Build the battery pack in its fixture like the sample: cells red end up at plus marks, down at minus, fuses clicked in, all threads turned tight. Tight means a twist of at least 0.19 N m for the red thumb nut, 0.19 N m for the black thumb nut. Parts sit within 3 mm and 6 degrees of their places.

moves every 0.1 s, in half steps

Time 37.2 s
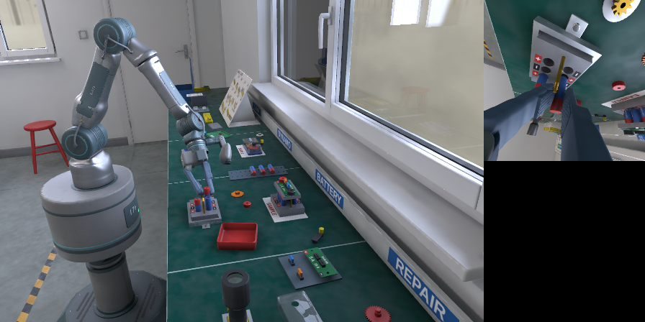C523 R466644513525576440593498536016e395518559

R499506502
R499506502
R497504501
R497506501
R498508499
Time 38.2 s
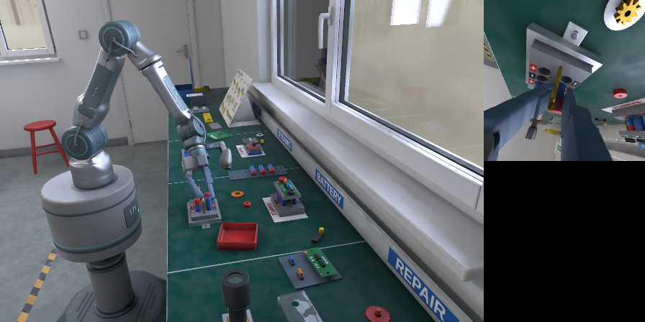C523 R466649513525576440593498536016e399520558

R497506501
hold
hold
R500498500500500500510
R500498500500500500505
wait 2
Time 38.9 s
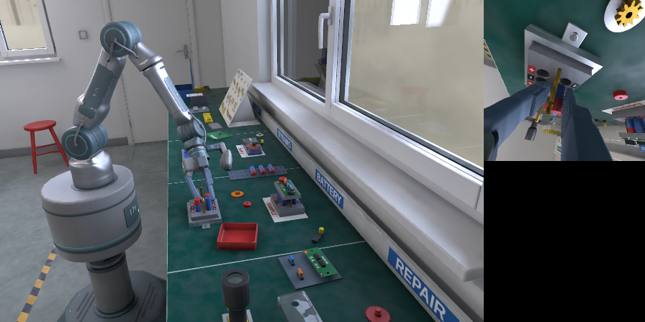C523 R466650513525576440593498536026e400520558

R497498501
hold
hold
hold
R498478499
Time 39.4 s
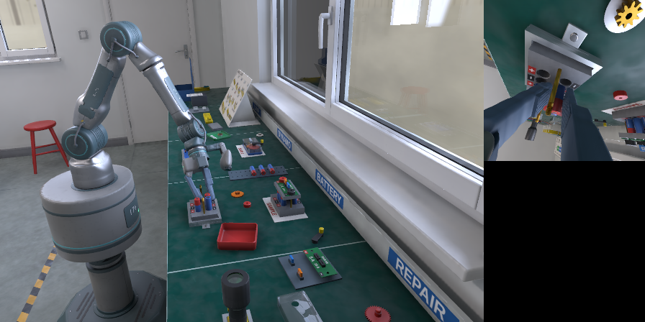C523 R466650513525576440593498536022e400520558

R499454502
R499424502500498500500
R502410507499494504500
R513424522492482516500
R529454541486468531500
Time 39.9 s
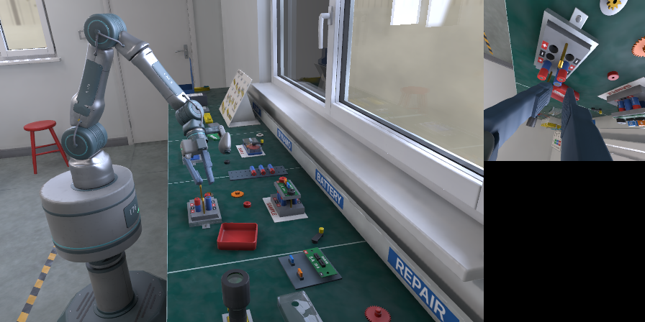C523 R467633515525576440591503542022e387514561

R536484553482460538500
R536496555481456540500
R534500555481456539500
R535500554482456541500
R534502554484458541500
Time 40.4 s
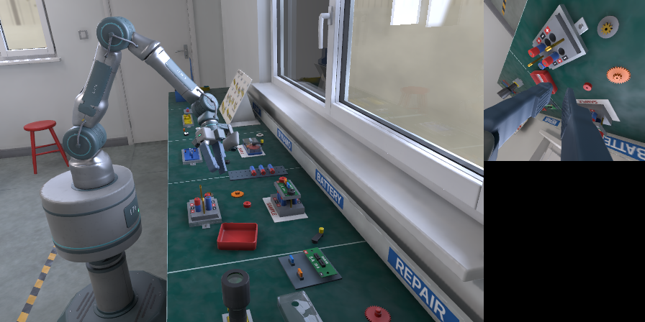C523 R477632529522574436560541568022e395517567

R534500553484458541500
R535500553485458541500
R535500553485458541500
R536502554486458542500
R536502552484458543500
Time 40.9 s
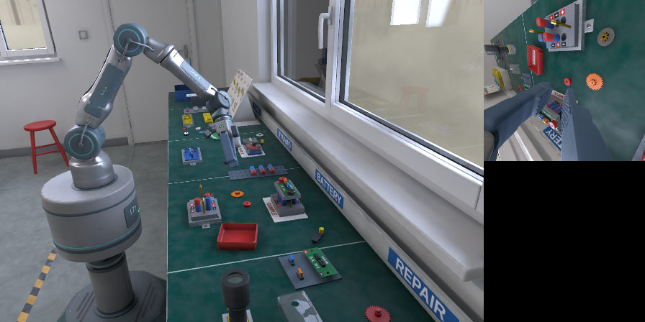C523 R487632543519572433511566574022e403523574

R536500551484458541500
R534500552485458543503
R534500552487458544503
R535502553488460544503
R536500554486460544500
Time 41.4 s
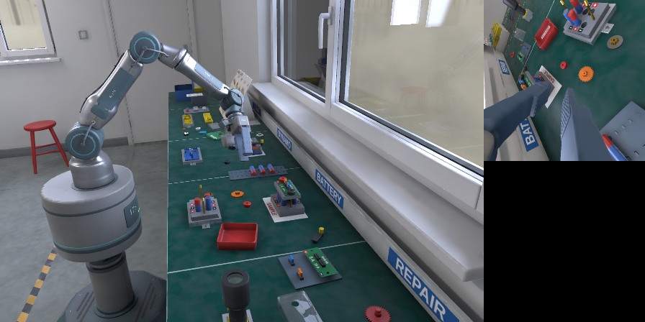C523 R497633558516570431457568559025e412531582

R534500551487460544500
R534500550487460545500
R534500551487460544500
R535500553488460544500
R537500551487460546500
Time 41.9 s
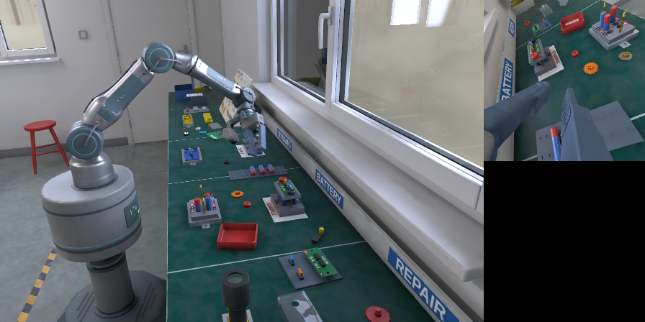C523 R506634572513568428416547529025e420541591

R536500551487460546500
R535500551488462547500
R533502551490462546500
R533510548490464544500
R525534534492472534500
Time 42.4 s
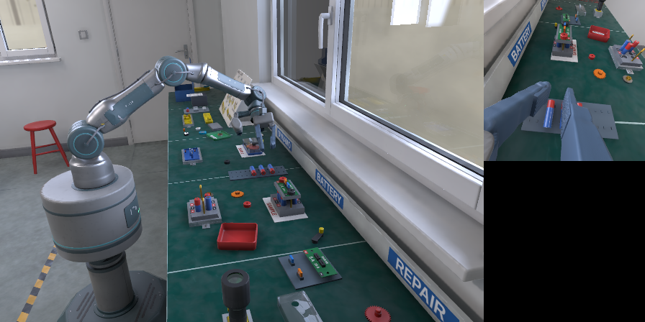C523 R515635585511565425401512496025e428556600

R515558522495482520500
R505558508497492508500
R502542502500496502500
R498522498
hold
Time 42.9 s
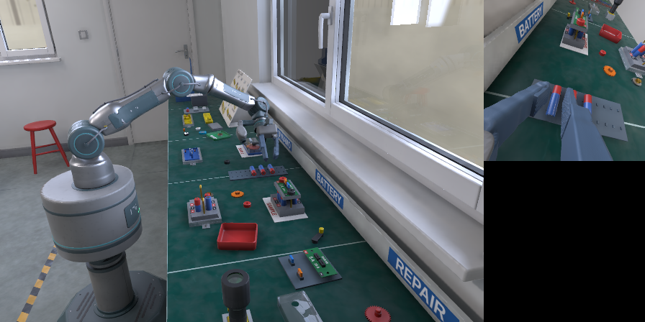C523 R518648589510564424401497484025e432565603

hold
hold
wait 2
R497496495
hold
hold
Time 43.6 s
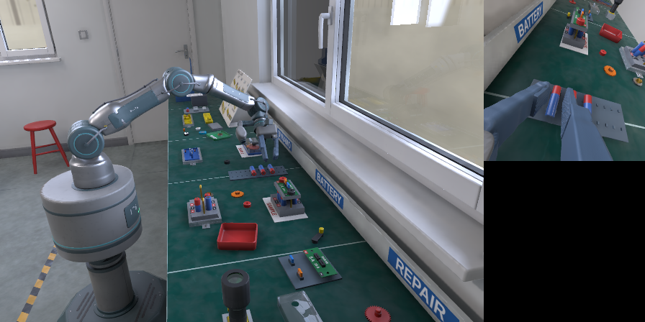C523 R518648589510564424401498484025e432565602

hold
R500508498
R502520498
R502530498
R500532500
R498528500
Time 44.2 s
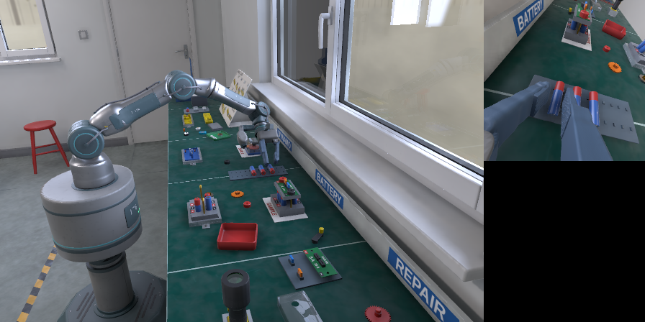C523 R519654589510564424401498485025e434569603

R496522497
R498512498
R500502498
hold
hold
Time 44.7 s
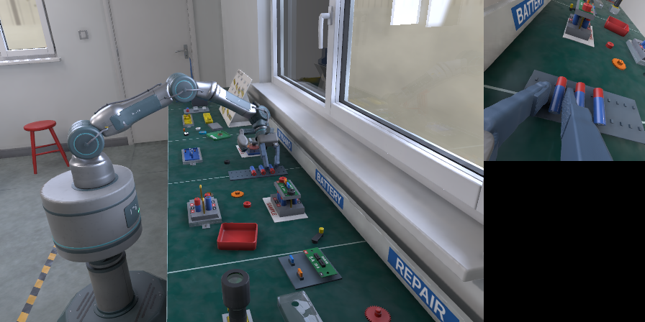C523 R519657589510564424401498484025e435571603

R500498498500500500483
hold
hold
hold
hold
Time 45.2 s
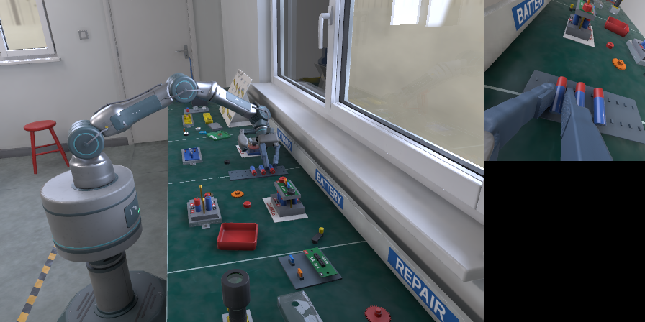C523 R519657589510564424401497484016e435571603

hold
R496476499
R496452497500502498500
R492422490503506492500
R483412479505512483500
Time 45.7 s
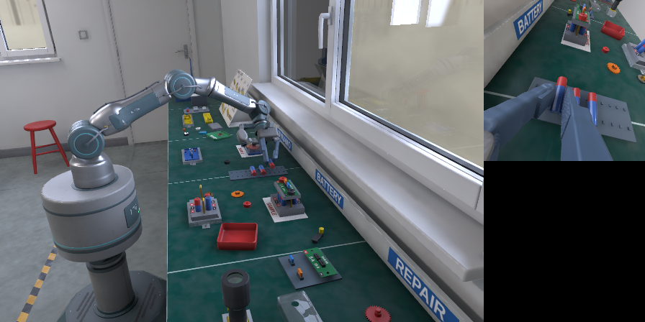C523 R519649588510564424401500486016e433566602

R470428464510520469500
R459458450512530457500
R454478443515536451500
R455484444516536452500
R455484444518536452500
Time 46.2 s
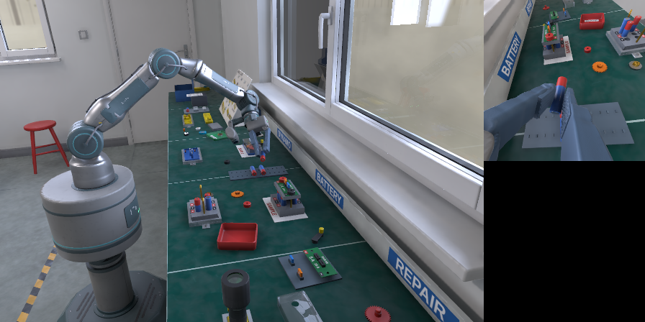C523 R509638576517568428408537513016e422544593

R453482445520538451500
R454480442519538453500
R455482443521538454500
R455484443521538453500
R453482444522540456500
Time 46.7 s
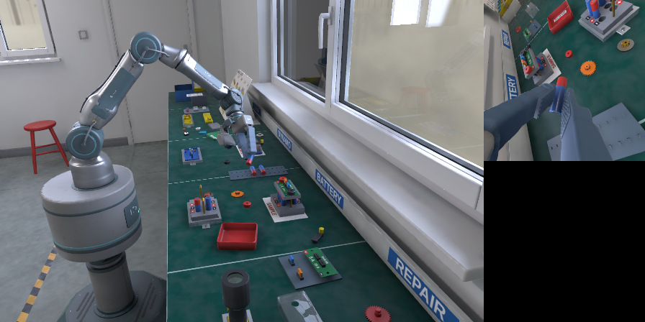C523 R498634562524572434442565549016e410529583

R454482444522540456500
R455482444523540455500
R455482443523538456500
R455482443525540458500
R454482444525540458500
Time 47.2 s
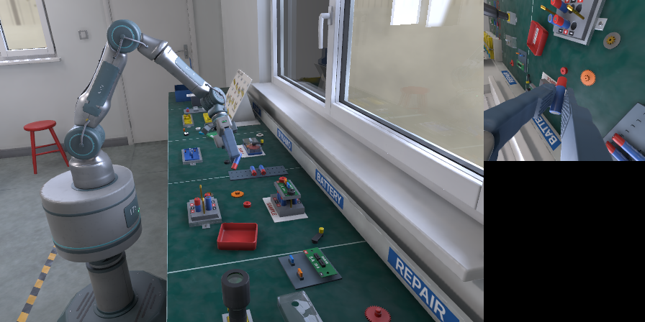C523 R486630547531574440492565576016e396518573

R455484444526540457500
R455482445528540460500
R455482445528540461500
R456482444528540462500
R454482444528542461500
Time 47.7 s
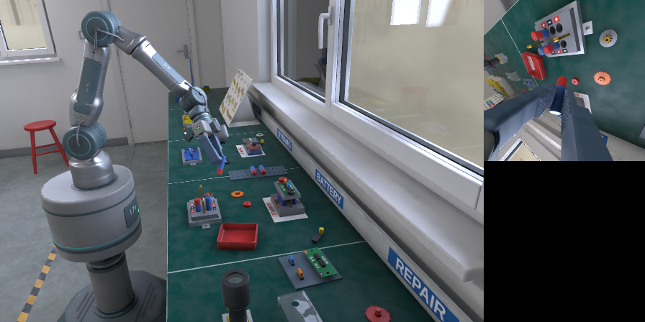C523 R475626532538576447541537583016e381511566

R453482444529542463500
R455488446530540464500
R463512454525534469500
R470542465520528476500
R484568482511516488500
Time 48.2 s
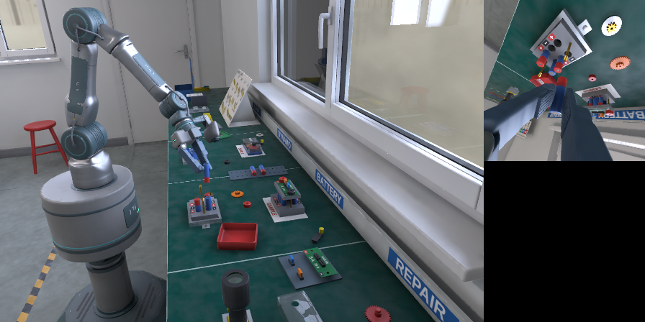C523 R466626520543576452571504570016e373509561

R493576493504506496500
R497564500
R496544502
R499520502
R499506502
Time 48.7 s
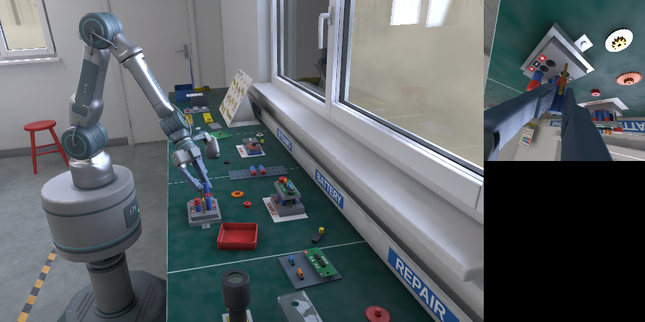C523 R464643519544577453574499567016e385513558

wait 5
R499498502
hold
hold
hold
R499500502501500498500
R497504503
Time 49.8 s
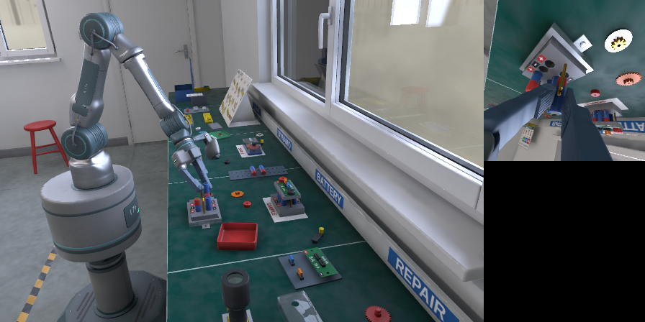C523 R464643519544577453574499567016e385513558

R496506502503502500500
R497506500
R499506502500500500500
R499506502
R497504500
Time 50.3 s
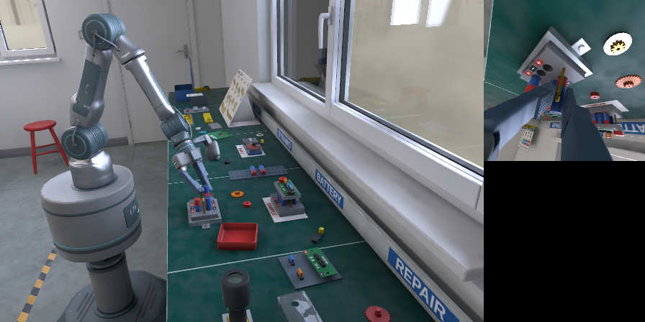C523 R464645519544577453575498566016e387514558

R497504500
R497506500
R499508502
R499508502
R499508502
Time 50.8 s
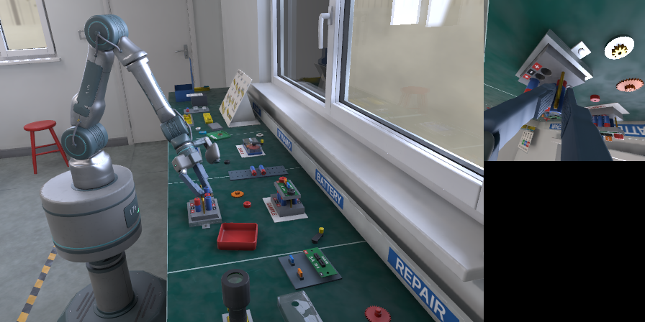C523 R464648519544577453575498566016e389515558

R497508500
R497508500
R497506500
R499506502
R499504502
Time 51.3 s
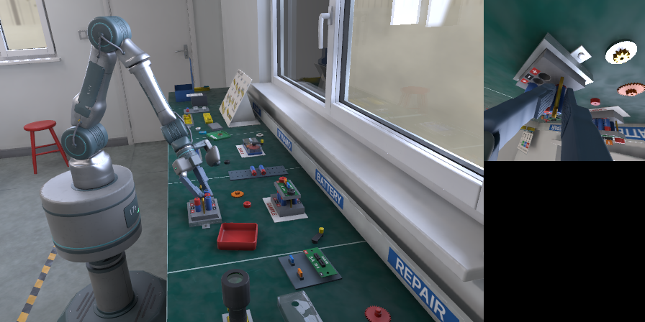C523 R464650519544577453575498566016e392516557

hold
R497500500
hold
hold
R498500499500500500510
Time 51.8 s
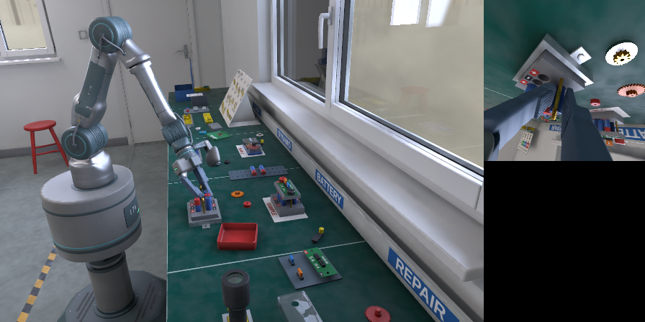C523 R464650519544577453575498566016e392516557

R498500499500500500505
hold
R499498502
hold
hold
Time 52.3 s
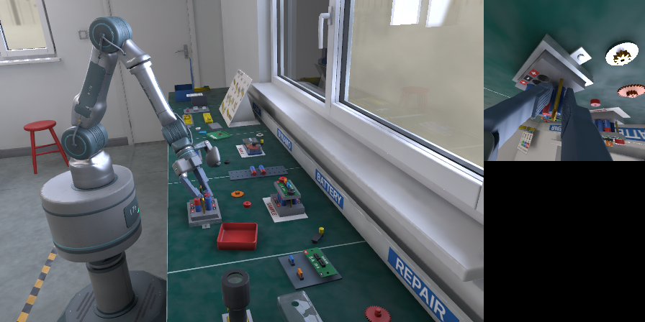C523 R464651519544577453575498566021e392517557

hold
hold
R499478502
R499454502
R499428502
R500416506497498503500
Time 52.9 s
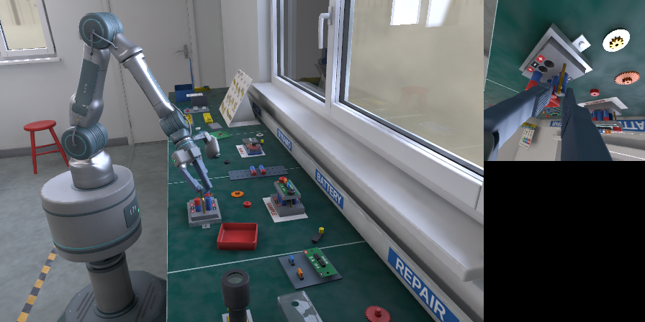C523 R464643519544577453575498566021e385513558

R510426516491488511500
R521450531483476520500
R528478543477466530500
R531494552473460536500
R533500555472458538500
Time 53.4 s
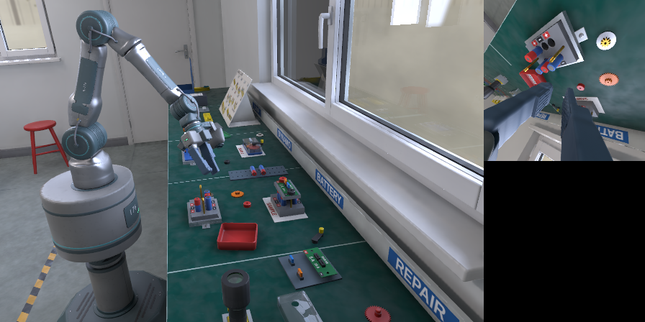C523 R471632529539578450552527581021e380511563

R533500555472458538500
R533502555473458538500
R533502553473458538500
R533500551475458538500
R533500552477458540500
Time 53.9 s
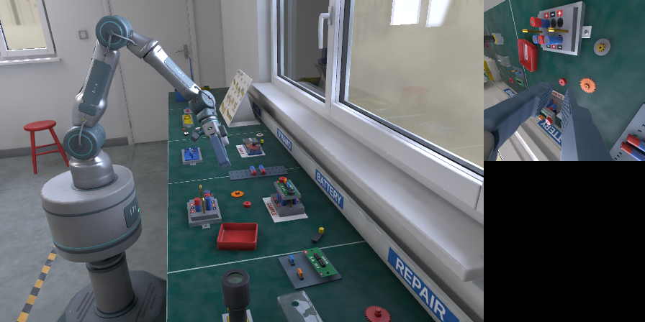C523 R480633543531577444504557582021e391516570

R535502554478458540500
R535502553478458541500
R533500553478458542500
R532500552478458543503
R533500552480458544500
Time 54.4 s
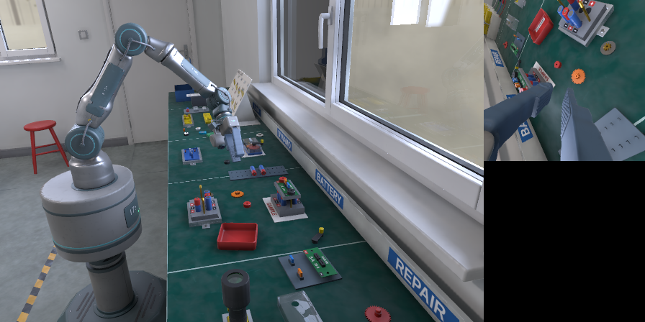C523 R489633558524576439452563561021e402522578

R534500551481460542500
R534500551481460543500
R533502553483460545500
R534502552484460545500
R533500551484458545500
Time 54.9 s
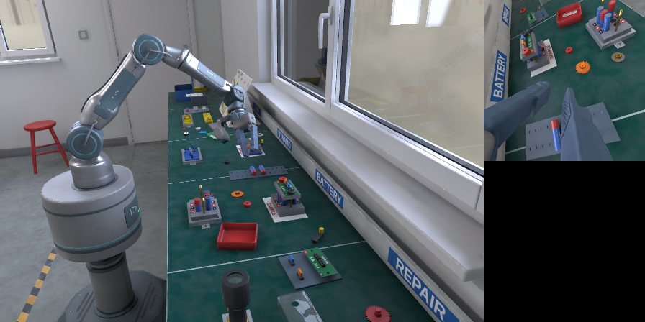C523 R499634572516574435413542527024e412532587

R533500550487460545500
R533500550487460545500
R534502551487460545500
R532508549488462543500
R524534537491472534500
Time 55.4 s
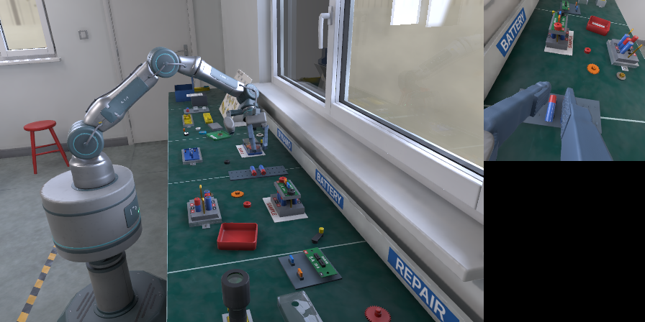C523 R507635584510572431401507493024e422545596

R514558522494482522500
R505560508497490512500
R500544502
R498522498
R498506498500500498500
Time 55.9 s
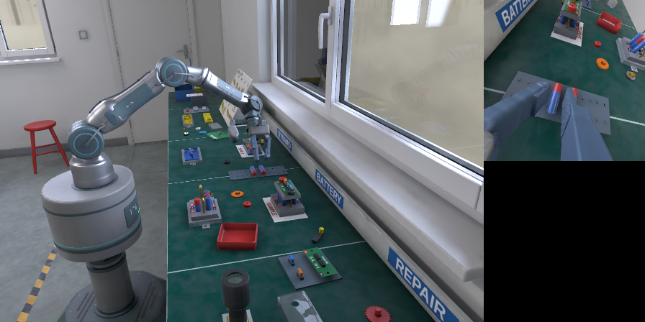C523 R509648588508571430401496484024e428555600

hold
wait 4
R497496495
hold
hold
hold
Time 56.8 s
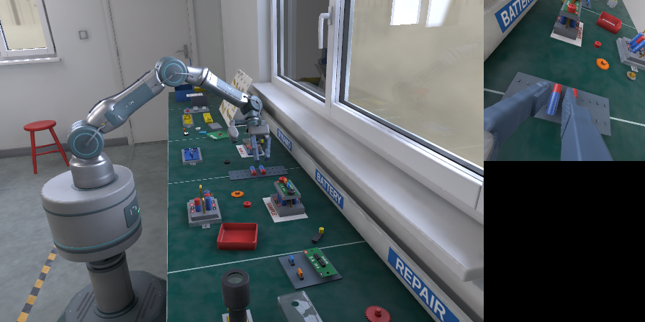C523 R509648587508571430401496485024e428554599

R500508500
R500520500
R500530500
R500530498
R498526498
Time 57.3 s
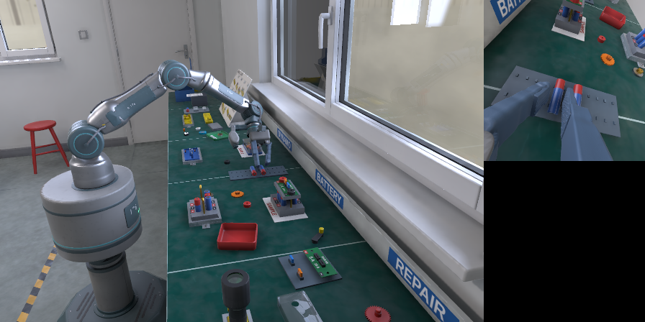C523 R509655587508571430401496485024e429558600

R498522498
R500512500
R502502500
hold
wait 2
R498498498500500500483
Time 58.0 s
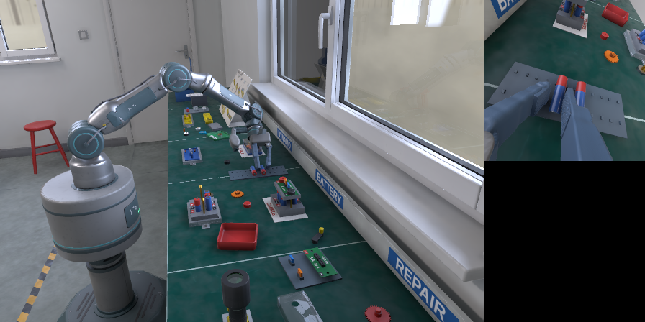C523 R510657588508571430401496485024e430560601

hold
hold
hold
hold
hold
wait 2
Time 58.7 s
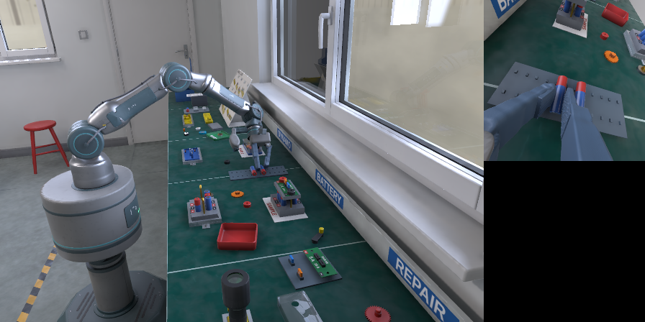C523 R510657588508571430401496485016e431560601

R498476498
R497452495500500498500
R492422488502506490500
R484410479503512482500
R471428462508524469500
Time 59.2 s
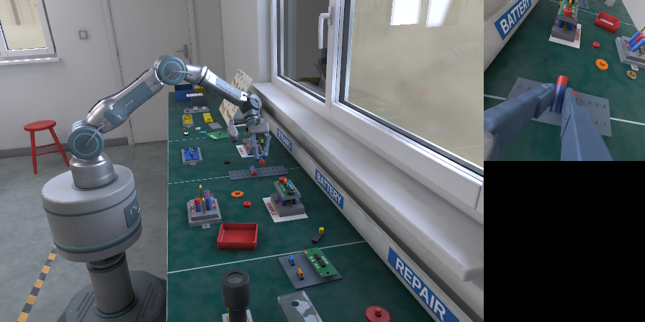C523 R509644585510571430401503489016e425550598

R460460447511534459500
R455480438512538453500
R456484437513538451500
R454482439513540451500
R454482438515540453500
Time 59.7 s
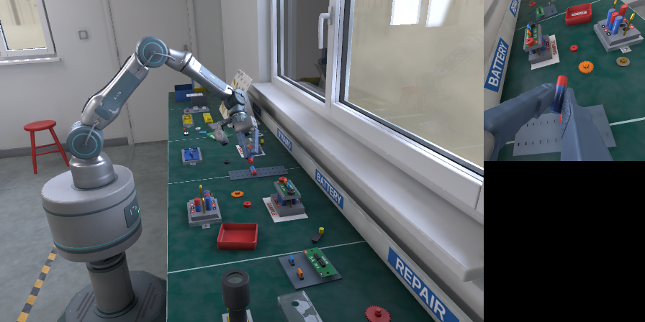C523 R498637570518573434413543523016e413533588

R456482438518540453500
R456482438518540452500
R456482440518538452500
R455482439520538453500
R454482438522540454500
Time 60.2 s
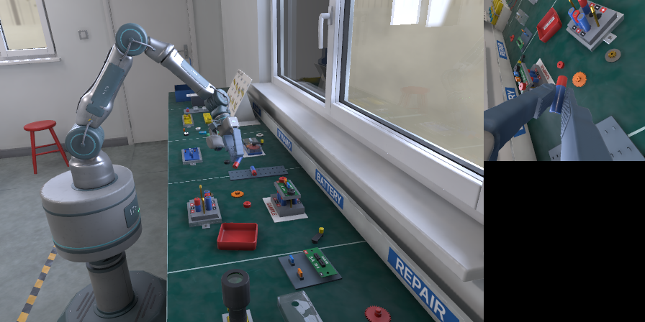C523 R487633554528573438451566557016e400521578

R455482438522540455500
R456482438522540455500
R456482438522540455500
R454482439525540456500
R455482439525538457500
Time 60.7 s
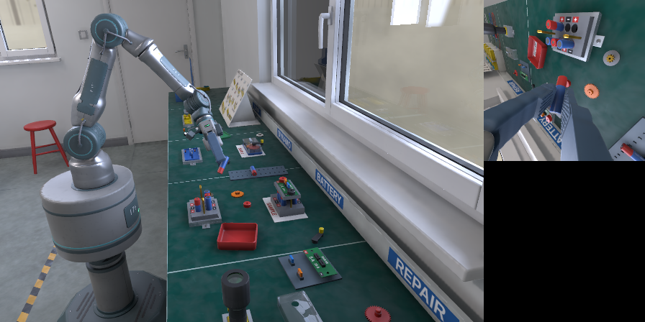C523 R476629538536573442504561579016e386513569

R455482440527538456500
R457482441527540457500
R456482439529540459500
R455482439529538460500
R455482440529538460500
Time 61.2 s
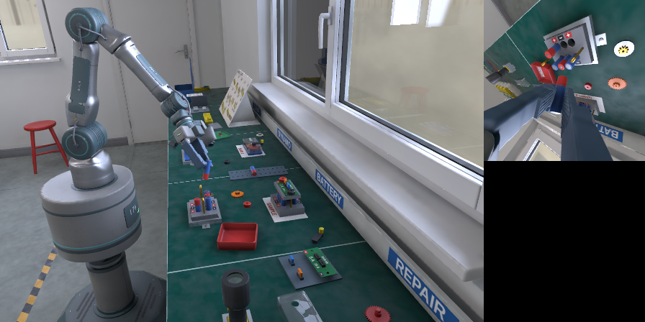C523 R464625522545572447551528582016e371509563

R458486442529538461500
R465510452524532468500
R475538467516522477500
R485566483508512488500
R494578494
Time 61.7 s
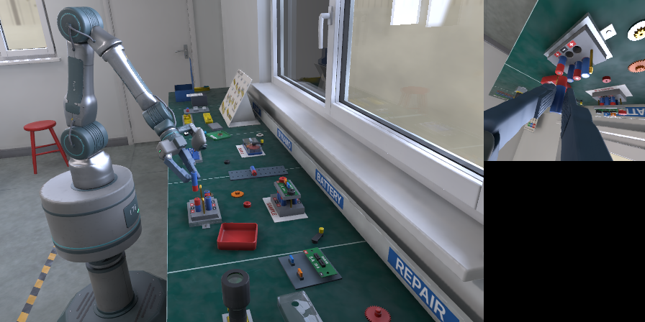C523 R457632511550570450572498569016e371509559

R500568500501502499500
R499548501501500499500
R497522503
hold
hold
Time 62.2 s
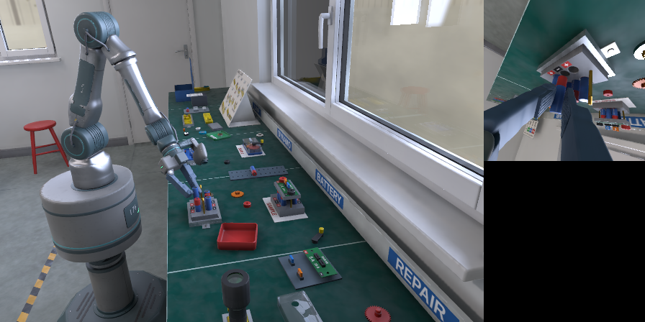C523 R457643511550570450572497569016e382512555

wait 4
R499498501
hold
hold
hold
R499498501
R499500504501500501500
R499502504
R499504501
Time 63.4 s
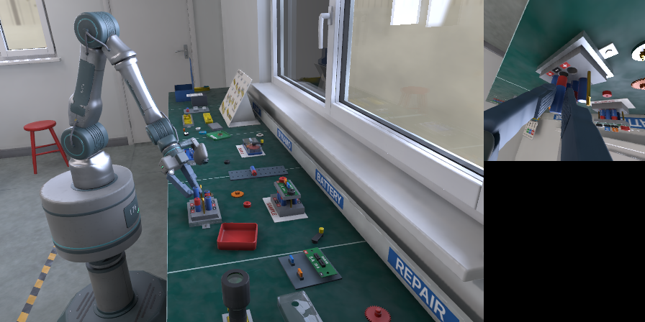C523 R457643512550571450572497569016e383513555

R499506499
R497506500
R499504501
R499504501
R499504501
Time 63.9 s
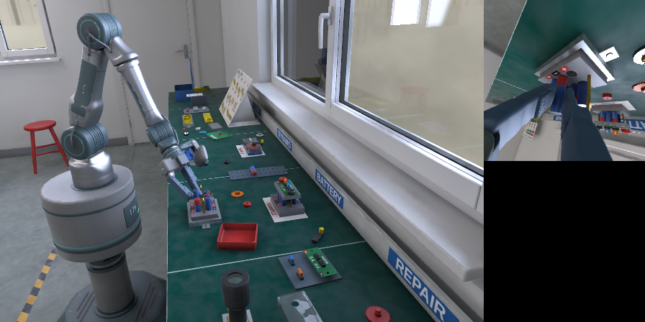C523 R457645512550571450572497569016e385514555

R497504500
R499506501
R499508501
R499508501
R497508500
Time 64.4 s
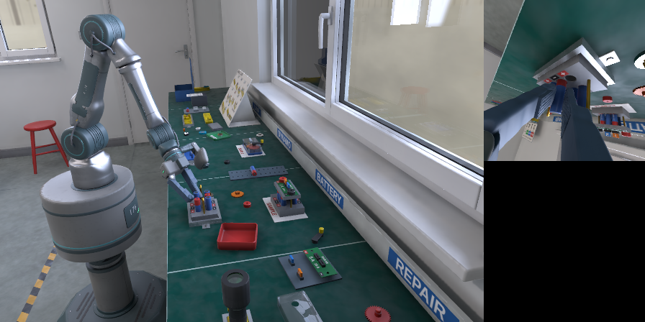C523 R457648512550571450572497569016e388515554

R497508500
R499508501
R499508501
R499506501
R497502500
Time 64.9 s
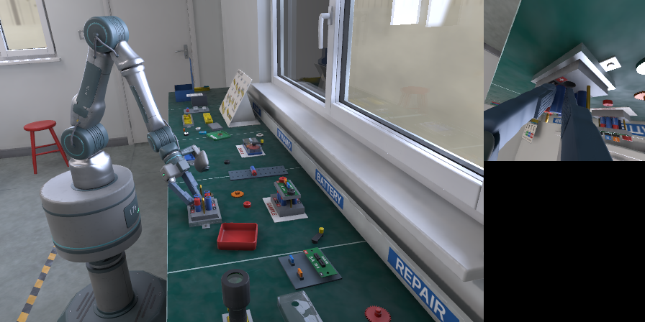C523 R457650512550571450572497569016e390516553

hold
hold
R499500501500500500510
R499500501500500500505
hold
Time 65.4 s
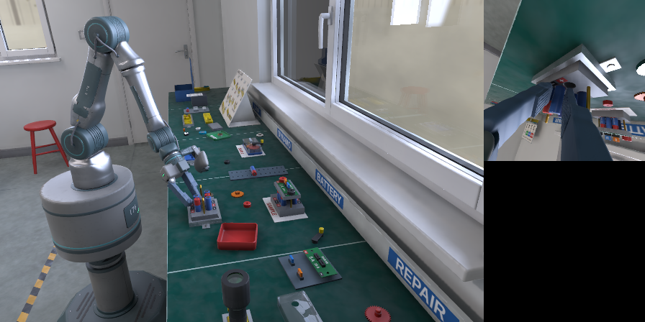C523 R457651512550571450572497569026e391516553

hold
hold
hold
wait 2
R499476501
R499452501
